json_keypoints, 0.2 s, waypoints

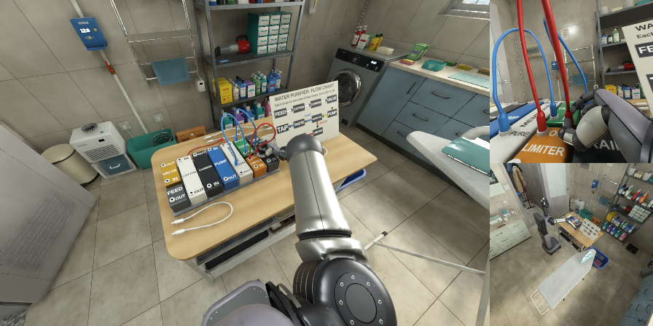R 579 -340 846, 35 84 -42, 92 -21 33, 4, tips 15 27 90, 16 49 92, 5 38 53, -8 35 48. Base. Head -28 48. Camera 121 -40 1373, 59 -32 -74, -47 -88 0
{"arm": {"points": [537.2, -440.7, 895.4, 567.8, -337.2, 841.6, 589.6, -342.3, 849.5], "thumb": [14.8, 27.2, 90.2], "index": [15.6, 49.3, 91.7], "middle": [5.5, 37.9, 52.9], "ring": [-8.3, 35.1, 47.7]}, "base": [0.0, 0.0, 0.000], "head": [-0.494, 0.836]}

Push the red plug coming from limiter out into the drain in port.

{"arm": {"points": [537.3, -440.6, 895.4, 569.4, -337.4, 842.1, 588.3, -341.8, 848.9], "thumb": [15.8, 34.0, 87.2], "index": [16.5, 43.5, 88.9], "middle": [5.5, 37.9, 52.8], "ring": [-8.3, 35.8, 46.9]}, "base": [0.0, 0.1, 0.000], "head": [-0.492, 0.836]}
